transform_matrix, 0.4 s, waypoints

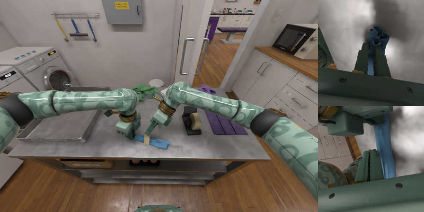R 410 47 72, -32 57 -76, 85 -18 -50, 2. L 421 130 17, -13 5 -99, 92 -36 -14, 11. Base. Head 0 45. Camera 163 0 477, 71 0 -71, 0 -100 0
right matrix: 0.423 0.848 -0.319 0.410 0.800 -0.184 0.571 0.047 0.425 -0.497 -0.756 0.072; gripper: 0.002
left matrix: 0.367 0.921 -0.131 0.421 0.930 -0.363 0.052 0.130 0.000 -0.141 -0.990 0.017; gripper: 0.011
base: 0.000 0.000 0.000
head: 0.000 0.786

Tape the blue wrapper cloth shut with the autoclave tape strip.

right matrix: 0.412 0.861 -0.299 0.413 0.803 -0.187 0.566 0.046 0.431 -0.473 -0.768 0.066; gripper: 0.003
left matrix: 0.367 0.921 -0.131 0.421 0.930 -0.363 0.052 0.130 0.001 -0.141 -0.990 0.016
head: -0.001 0.786
